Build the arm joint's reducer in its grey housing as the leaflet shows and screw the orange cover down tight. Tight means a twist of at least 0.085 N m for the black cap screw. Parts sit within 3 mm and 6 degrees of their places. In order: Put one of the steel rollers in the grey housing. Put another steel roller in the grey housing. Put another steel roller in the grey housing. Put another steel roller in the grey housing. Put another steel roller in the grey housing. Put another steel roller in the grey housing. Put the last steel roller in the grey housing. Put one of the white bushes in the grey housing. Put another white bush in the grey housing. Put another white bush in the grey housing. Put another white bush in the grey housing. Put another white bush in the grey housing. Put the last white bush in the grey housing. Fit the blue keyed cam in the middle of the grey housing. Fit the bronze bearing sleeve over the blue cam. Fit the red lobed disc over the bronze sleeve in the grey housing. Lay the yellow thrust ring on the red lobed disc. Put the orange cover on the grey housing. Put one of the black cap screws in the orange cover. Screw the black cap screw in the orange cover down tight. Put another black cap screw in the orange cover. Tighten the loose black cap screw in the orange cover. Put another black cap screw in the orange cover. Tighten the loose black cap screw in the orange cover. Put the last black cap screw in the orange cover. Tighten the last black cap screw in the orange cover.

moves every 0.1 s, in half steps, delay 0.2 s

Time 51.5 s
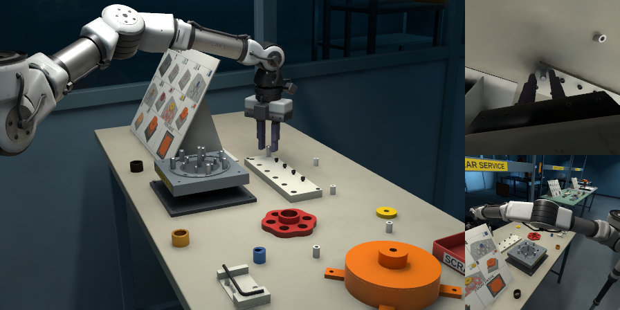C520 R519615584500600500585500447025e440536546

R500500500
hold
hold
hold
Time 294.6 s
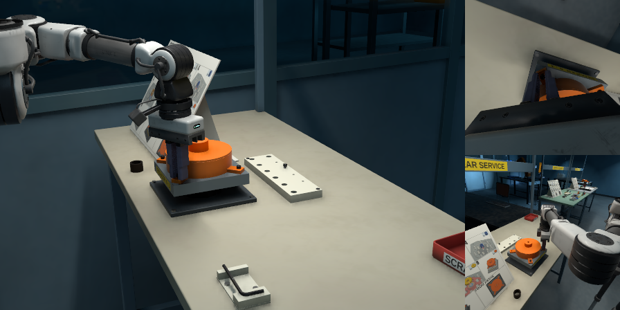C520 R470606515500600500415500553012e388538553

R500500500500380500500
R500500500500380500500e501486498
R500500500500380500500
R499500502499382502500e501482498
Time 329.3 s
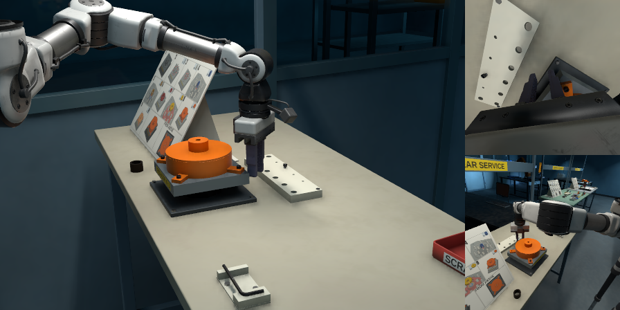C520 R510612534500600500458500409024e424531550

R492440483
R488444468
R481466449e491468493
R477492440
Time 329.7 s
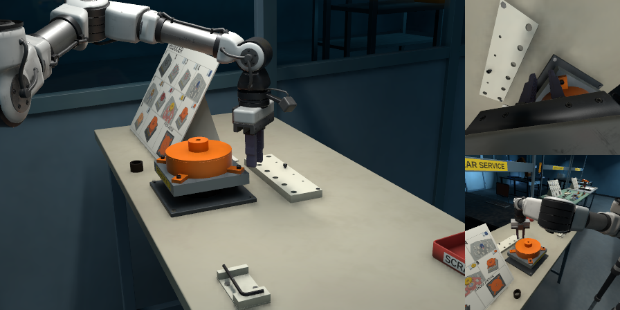C520 R509604532500600500458500409024e422528550

R478526446
R484548460
R492556477
R496550491e510520503
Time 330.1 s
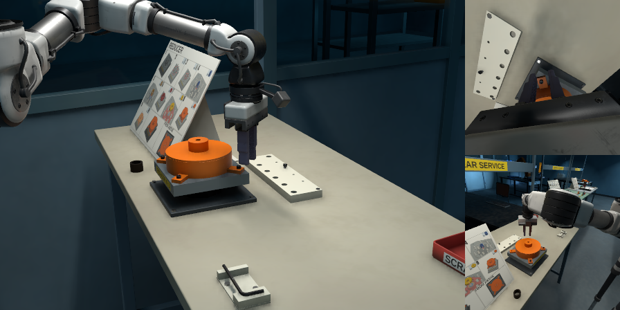C520 R505602522500600500458500409024e421524549

R499530498
hold
R498526499
R498526499
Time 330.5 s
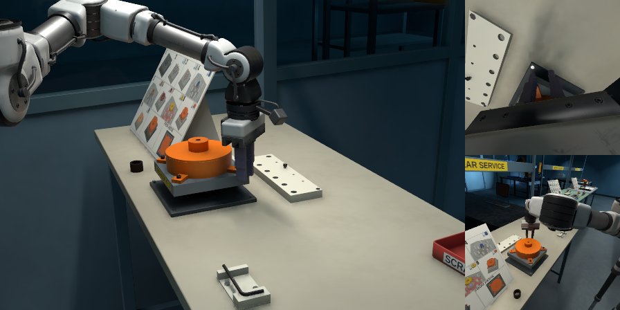C520 R504608519501600501458502409024e423526550

hold
R499516502
R501498504
R506482516
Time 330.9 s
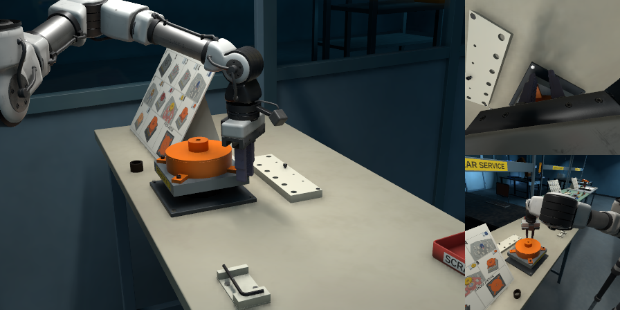C520 R504608519501600502458502409024e423526549

R511468534496498501500
R516470548
R521492558496500501500e501506502
R521520553
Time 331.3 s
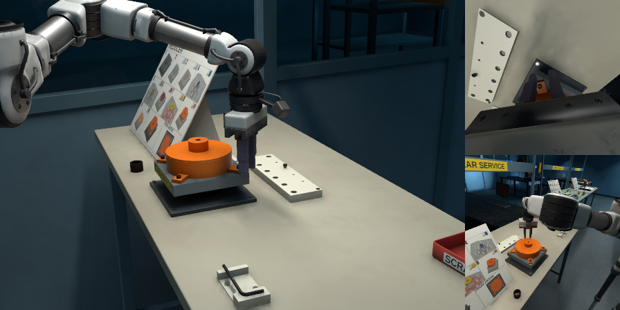C520 R505604523500600500459500409024e422526550

R515544542
R508554523
R504552509500500500500
R502554507
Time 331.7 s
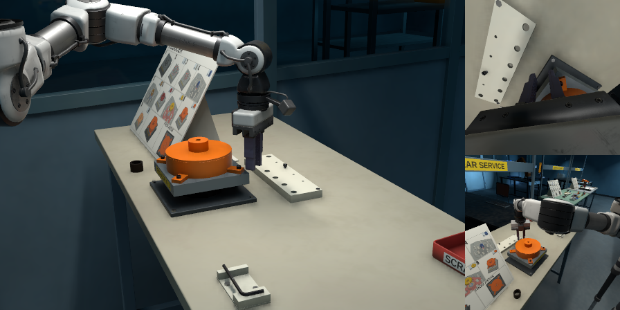C520 R509608533499600498458498409025e423529550

R502556507
hold
hold
R505508504500500500500
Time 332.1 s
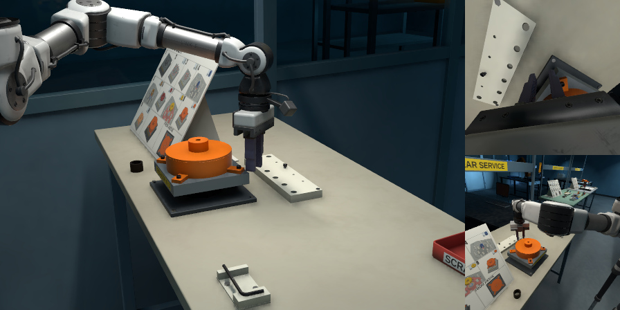C520 R509609533498600496458495409025e424532551

hold
hold
hold
hold
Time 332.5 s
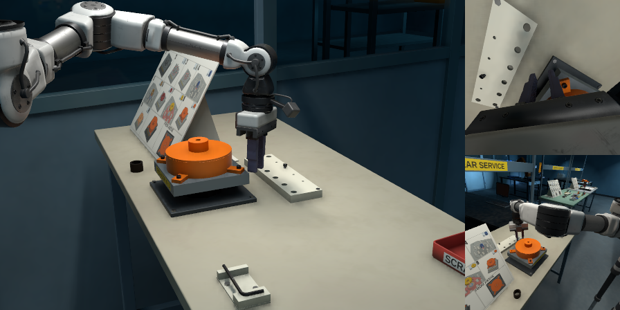C520 R510610533496600494458493409024e425533551

R512496516
R523498536
R533496553502500499500e520502495
R539496563505500497500e527500493
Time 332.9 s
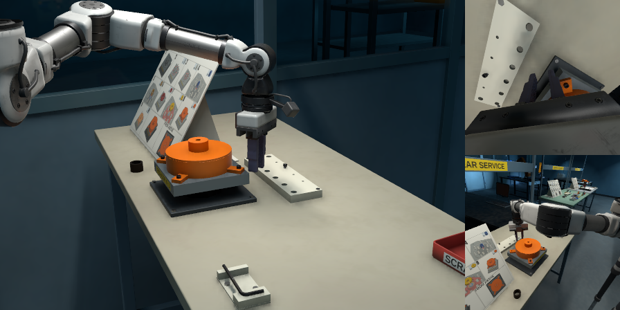C520 R511609535497600495458495409024e424533551

R545498569505500495500
R547502569505500495500
R545506570505500497500
R542508566505500497500
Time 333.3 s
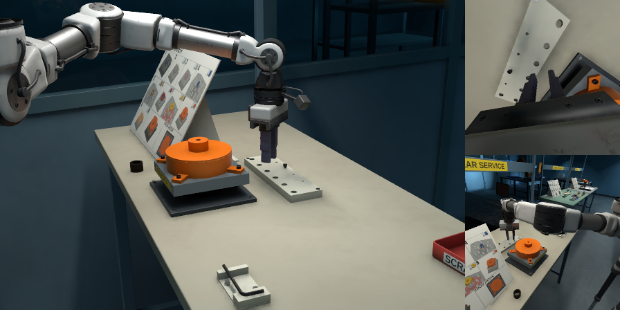C520 R519609548499600498458498409024e430534549

R535508553505500497500e534512489
R526506540e524506490
R514502523
hold
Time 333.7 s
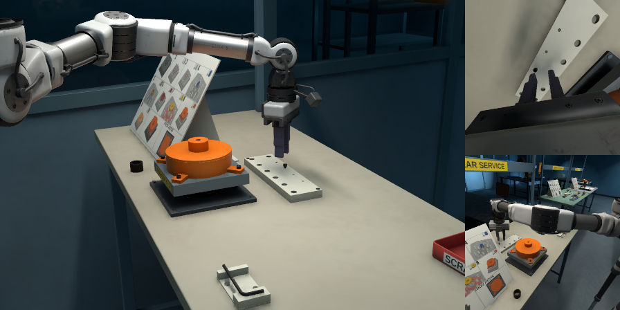C520 R527610560501600501458501409024e437538547

hold
hold
R500520500
R501536502498500501500
R502544501
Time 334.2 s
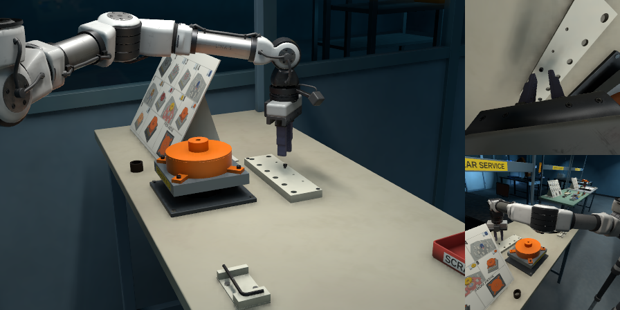C520 R528610562501600501458501409024e439538547

R502536501
R500524500
hold
R500500500
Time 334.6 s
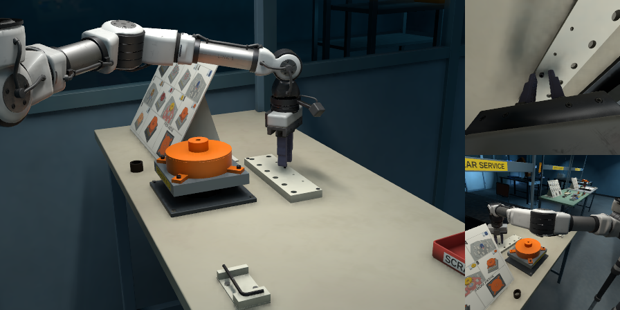C520 R528618562500600500458500409024e440543546

R500500500500500500476
hold
R500500500
hold
hold
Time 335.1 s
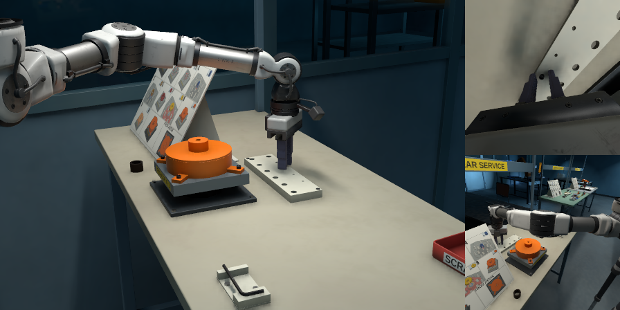C520 R528619562500600500458500409022e440544546

hold
R500496500
R500484500
R496468499500498500500e496476501
R482454499500492500500e478464506
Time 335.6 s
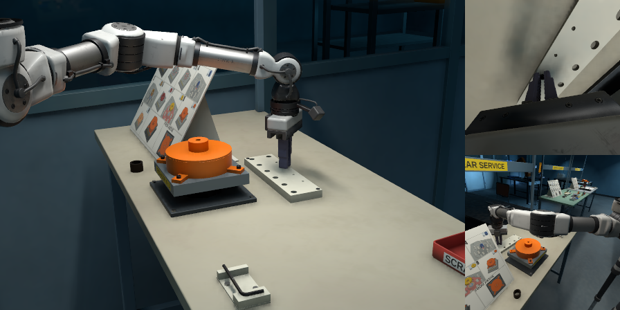C520 R528619562500600500458500409008e440544547

R468450497500482500500
R459460497500470500500
R460474495499464502500
R462480496499460502500
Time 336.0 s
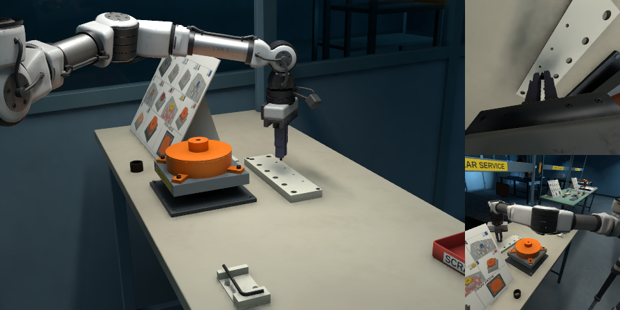C520 R525611562501600500463501407008e436538548

R462482496498460499500e461474508
R461482498500460500500
R461482498500460500500
R464482496499460502500
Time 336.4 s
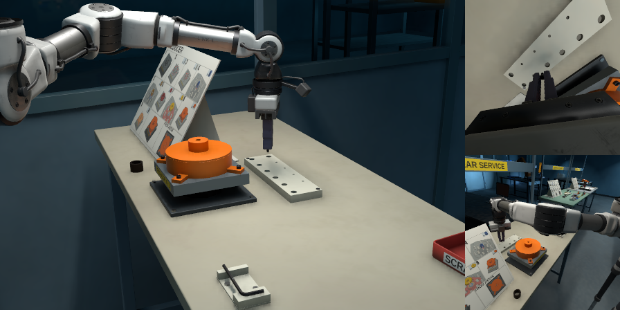C520 R517606561500600500489500401008e428533550

R464482496498460501500
R464480496498460499500e465474501
R462480496500458500500
R462482496500458500500
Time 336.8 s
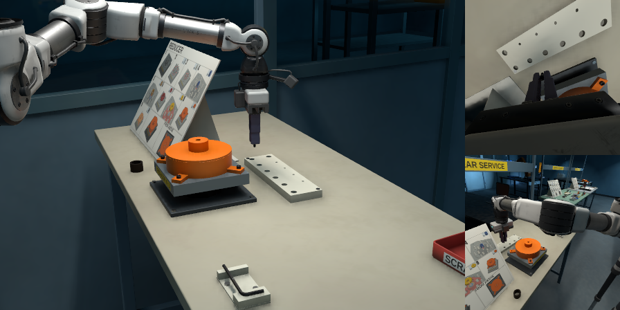C520 R509602560500600500517500402008e421529551

R462482496500460500500
R461482498500460500500
R462482496499460502500
R462484496498460501500e465492501
